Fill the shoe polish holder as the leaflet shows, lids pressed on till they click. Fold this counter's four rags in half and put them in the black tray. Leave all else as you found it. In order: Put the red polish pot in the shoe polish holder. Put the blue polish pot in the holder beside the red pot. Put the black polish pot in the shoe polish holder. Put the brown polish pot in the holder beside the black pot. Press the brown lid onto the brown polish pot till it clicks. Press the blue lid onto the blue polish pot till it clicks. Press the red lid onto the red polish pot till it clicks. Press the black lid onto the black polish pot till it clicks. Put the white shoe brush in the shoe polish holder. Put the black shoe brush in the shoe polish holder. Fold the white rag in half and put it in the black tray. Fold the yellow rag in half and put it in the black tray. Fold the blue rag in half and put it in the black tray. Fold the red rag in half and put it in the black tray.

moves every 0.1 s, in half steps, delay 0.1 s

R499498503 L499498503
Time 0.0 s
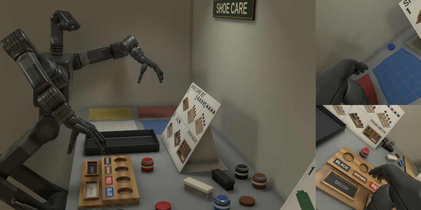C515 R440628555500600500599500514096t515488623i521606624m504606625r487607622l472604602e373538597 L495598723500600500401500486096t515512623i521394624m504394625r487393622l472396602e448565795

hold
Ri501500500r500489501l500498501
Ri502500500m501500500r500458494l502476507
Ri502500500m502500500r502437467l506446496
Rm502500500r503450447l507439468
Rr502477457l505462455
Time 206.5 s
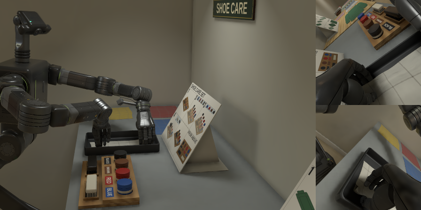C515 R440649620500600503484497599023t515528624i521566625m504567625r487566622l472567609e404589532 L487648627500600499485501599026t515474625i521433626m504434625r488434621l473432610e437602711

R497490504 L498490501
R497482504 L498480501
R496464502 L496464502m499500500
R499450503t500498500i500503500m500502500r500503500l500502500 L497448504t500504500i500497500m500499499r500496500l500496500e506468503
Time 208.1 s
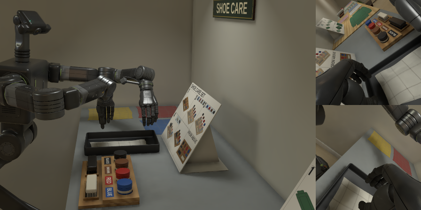C515 R443628633500600503484497599044t515517624i521576626m504576625r487577622l473578610e414581540 L490627640500600499485501599044t515482624i521424626m504424625r488423621l472422610e437591721

hold
B501496500
B505485500
B509470500
B513457500
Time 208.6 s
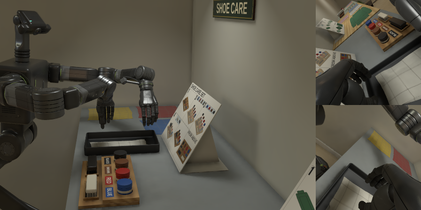C515 R444627632500600503484497599044t515517624i521576626m504576625r487577622l473578610e415581538 L490627639500600499485502599044t515482624i521424626m504424625r488423621l472422610e438591719

B515451499
L499498494 B515451499
B513458500
B509470500
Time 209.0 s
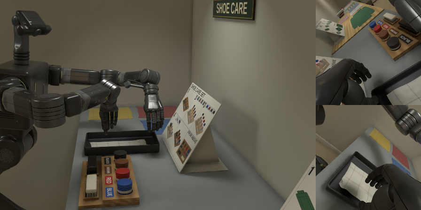C515 R450628610499600504485496599044t515517624i521576626m504576625r487577622l473578610e420581519 L497627617500600499485501599044t515482624i521424626m504424625r488423621l472422610e444591699

B505487500
hold
hold
hold
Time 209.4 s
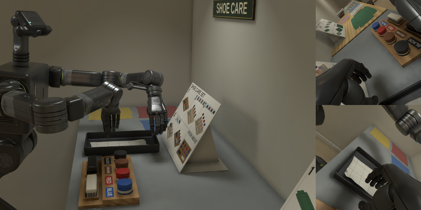C515 R453628603500600504485496599044t515517624i521576626m504576625r487577622l473578610e423581511 L499627610500600499485501599044t515482624i521424626m504424625r488423621l472422610e447591693

hold
hold
hold
hold
